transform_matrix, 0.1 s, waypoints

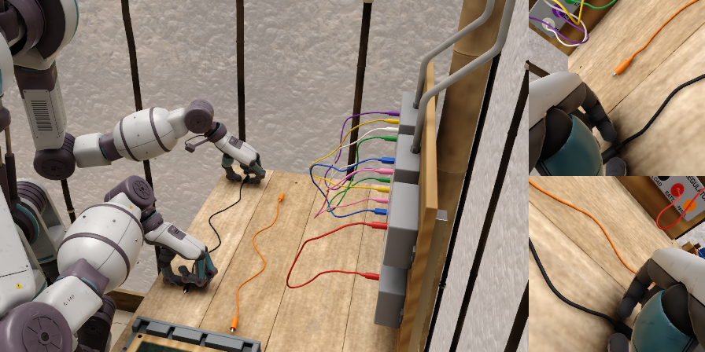R 382 -119 0, 2 -22 -98, 98 -21 7, 11, tips 24 37 132, 26 81 135, 9 54 93. L 495 348 0, 12 18 -98, -96 28 -7, 11, tips 24 -36 133, 26 -81 135, 9 -55 93. Base. Camera 571 -1038 872, -1 85 -52, 100 2 0
right matrix: 0.215 0.976 0.023 0.382 0.954 -0.205 -0.217 -0.119 -0.207 0.069 -0.976 0.000; gripper: 0.011; thumb: 0.024 0.037 0.132; index: 0.026 0.081 0.135; middle: 0.009 0.054 0.093
left matrix: -0.261 -0.957 0.123 0.495 -0.942 0.281 0.183 0.348 -0.210 -0.068 -0.975 0.000; gripper: 0.011; thumb: 0.024 -0.036 0.133; index: 0.026 -0.081 0.135; middle: 0.009 -0.055 0.093
base: 0.000 0.000 0.000

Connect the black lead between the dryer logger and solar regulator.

right matrix: 0.215 0.976 0.023 0.382 0.954 -0.205 -0.219 -0.119 -0.209 0.070 -0.975 -0.002; gripper: 0.001; thumb: 0.026 0.049 0.128; index: 0.028 0.068 0.130; middle: 0.009 0.054 0.086
left matrix: -0.274 -0.954 0.118 0.495 -0.939 0.292 0.181 0.348 -0.208 -0.061 -0.976 -0.002; gripper: 0.006; thumb: 0.024 -0.039 0.133; index: 0.027 -0.076 0.135
